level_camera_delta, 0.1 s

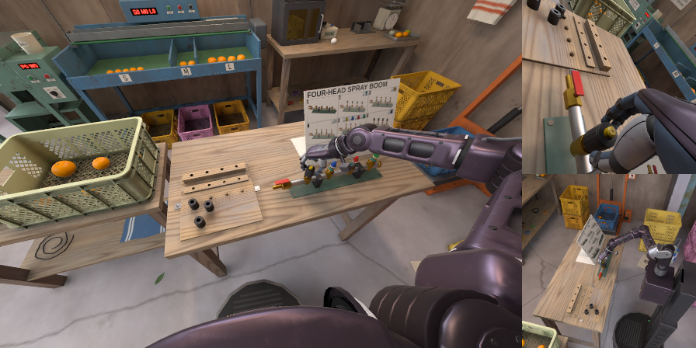R 175 472 388, 1 100 0, -85 1 52, 34, tips 12 16 104, 20 63 105, 5 63 105, -8 33 53, -18 33 48. Base. Head -9 52. Camera 574, 0 79 61, 100 0 0

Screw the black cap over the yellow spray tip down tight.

R499499500500453501494t500505500i500496500m500495500r500500503l501500502 B500500500
